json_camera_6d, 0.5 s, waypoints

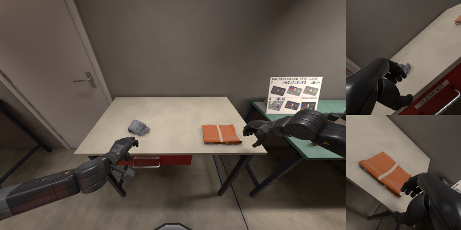R 366 115 546, 0 77 63, -11 -63 77, 50, tips 15 14 124, 21 79 126, 4 79 125, -12 80 122, -28 82 110. L -188 174 556, 8 45 89, -18 89 -43, 40, tips 15 -19 124, 21 -75 125, 4 -74 125, -12 -75 122, -28 -76 109. Base. Camera 712, 0 -78 -63
{"right": {"position": [0.366, 0.115, 0.546], "rotation": [-0.994, 0.065, -0.083, -0.106, -0.629, 0.770], "gripper": 0.050, "thumb": [0.015, 0.014, 0.124], "index": [0.021, 0.079, 0.126], "middle": [0.004, 0.079, 0.125], "ring": [-0.012, 0.080, 0.122], "little": [-0.028, 0.082, 0.110]}, "left": {"position": [-0.188, 0.174, 0.556], "rotation": [0.981, 0.122, -0.153, -0.177, 0.887, -0.427], "gripper": 0.040, "thumb": [0.015, -0.019, 0.124], "index": [0.021, -0.075, 0.125], "middle": [0.004, -0.074, 0.125], "ring": [-0.012, -0.075, 0.122], "little": [-0.028, -0.076, 0.109]}, "base": [0.000, 0.000, 0.000]}

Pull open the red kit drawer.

{"right": {"position": [0.347, 0.103, 0.590], "rotation": [-0.998, 0.035, -0.047, -0.059, -0.639, 0.767], "gripper": 0.050, "thumb": [0.015, 0.014, 0.125], "index": [0.021, 0.079, 0.126], "middle": [0.004, 0.079, 0.125], "ring": [-0.012, 0.080, 0.122], "little": [-0.028, 0.082, 0.109]}, "left": {"position": [-0.182, 0.221, 0.568], "rotation": [0.995, 0.068, -0.076, -0.088, 0.952, -0.292], "gripper": 0.026, "thumb": [0.016, -0.032, 0.122], "index": [0.021, -0.068, 0.124], "middle": [0.004, -0.071, 0.124], "ring": [-0.012, -0.072, 0.122], "little": [-0.027, -0.074, 0.109]}, "base": [0.000, 0.000, 0.000]}
